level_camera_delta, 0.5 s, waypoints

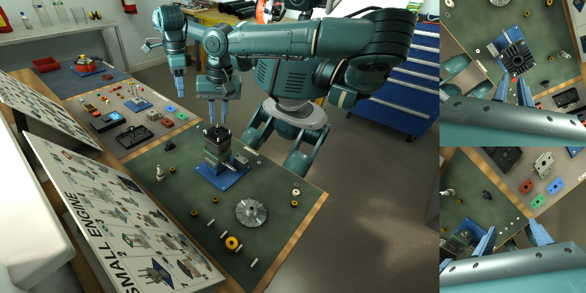R -130 342 680, 1 100 0, -27 1 96, 68. L 3 348 511, 0 100 0, -100 0 -3, 20. Base. Camera 528, 1 67 75, 100 -2 0

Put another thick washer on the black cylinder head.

R500500500 L552497502500524500500
